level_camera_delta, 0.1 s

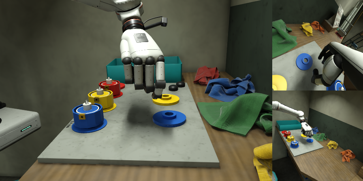R 32 204 581, 0 100 0, 25 0 -97, 29, tips 23 31 157, 23 101 157, 9 62 105, -14 57 94, -30 56 85. Base. Camera 1095, -2 30 95, 100 5 0

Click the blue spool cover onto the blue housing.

R518510498500501500501t499500502i500499499m500500500r499500500l500499500 B500500500
